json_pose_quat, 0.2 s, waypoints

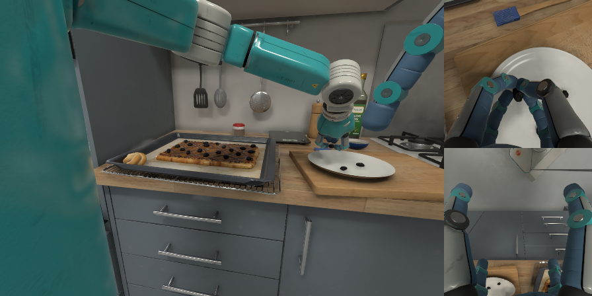R 285 55 216, 0 0 -100, 0 100 0, 126, tips 0 -73 123, 72 0 123, 0 72 123, -72 0 123. L 690 351 87, 63 30 -72, 76 -43 49, 9, tips 0 5 122, 9 0 123, 0 -18 123, -18 0 123. Camera 129 78 232, 53 79 -29, 83 -56 0
{"right": {"position": [0.285, 0.055, 0.216], "rotation": [0.001, 0.000, -1.000, 0.000], "gripper": 0.126, "thumb": [0.000, -0.073, 0.123], "index": [0.072, 0.000, 0.123], "middle": [0.000, 0.072, 0.123], "ring": [-0.072, 0.000, 0.123]}, "left": {"position": [0.690, 0.351, 0.087], "rotation": [0.064, 0.759, 0.531, 0.370], "gripper": 0.009, "thumb": [0.000, 0.005, 0.122], "index": [0.009, 0.000, 0.123], "middle": [0.000, -0.018, 0.123], "ring": [-0.018, 0.000, 0.123]}}

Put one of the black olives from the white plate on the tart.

{"right": {"rotation": [0.000, 0.000, -1.000, 0.000]}, "left": {"position": [0.678, 0.356, 0.098], "rotation": [0.062, 0.756, 0.536, 0.370], "gripper": 0.006, "thumb": [0.000, 0.003, 0.121], "index": [0.007, 0.000, 0.121], "middle": [0.000, -0.016, 0.122], "ring": [-0.016, 0.000, 0.122]}}
